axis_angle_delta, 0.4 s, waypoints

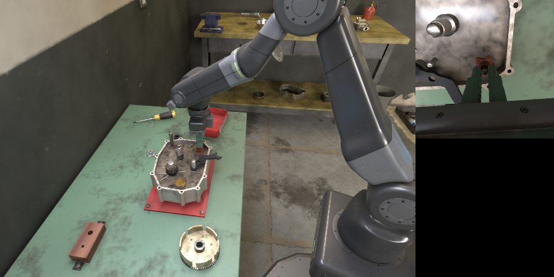R 590 -94 121, 0 0 -100, 33 -94 0, 9. Camera 277 477 676, 34 -69 -64, -90 -43 -1

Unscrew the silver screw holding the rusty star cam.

position: 0.0 0.0 0.0; rotation: 0.00 0.00 1.00 48.4; gripper: 0.0
